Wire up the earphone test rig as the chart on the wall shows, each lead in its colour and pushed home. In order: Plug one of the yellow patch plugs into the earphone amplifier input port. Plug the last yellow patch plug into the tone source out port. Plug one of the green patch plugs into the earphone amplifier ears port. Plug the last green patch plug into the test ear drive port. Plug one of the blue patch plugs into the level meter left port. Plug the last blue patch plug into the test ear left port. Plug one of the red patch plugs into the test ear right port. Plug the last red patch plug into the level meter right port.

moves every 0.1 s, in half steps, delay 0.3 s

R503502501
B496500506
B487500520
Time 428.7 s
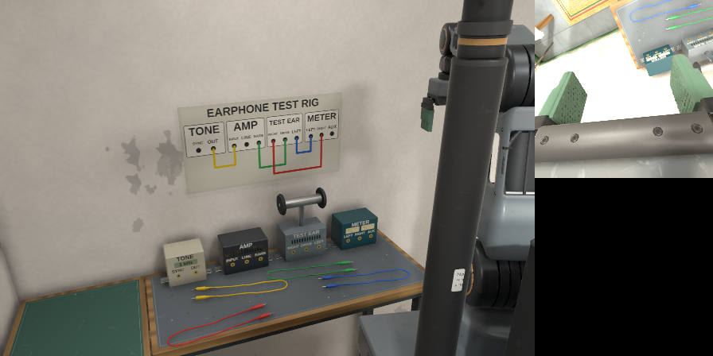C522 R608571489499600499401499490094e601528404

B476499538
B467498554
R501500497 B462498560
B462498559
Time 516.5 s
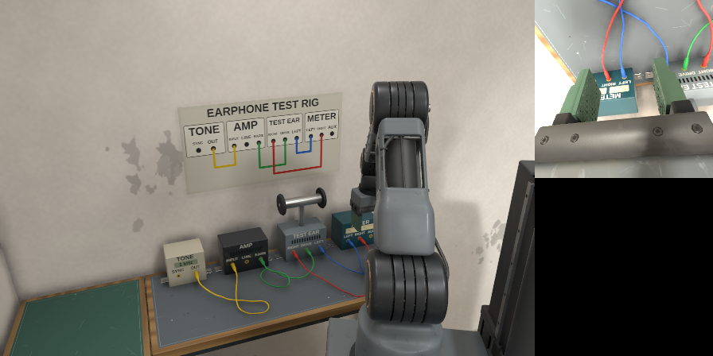C522 R570647510496600509405499469059e564546438

hold
hold
hold
hold
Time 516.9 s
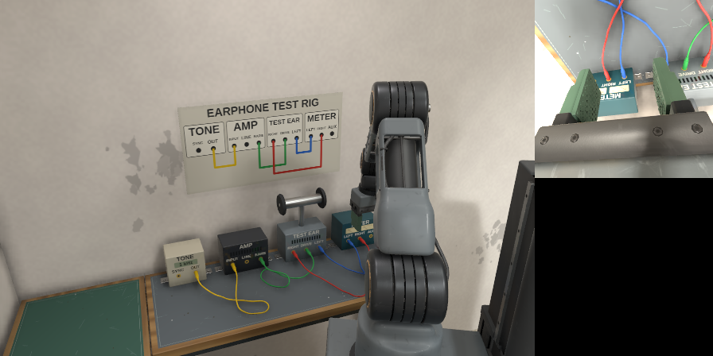C522 R570647510496600509405499469059e564546438

done
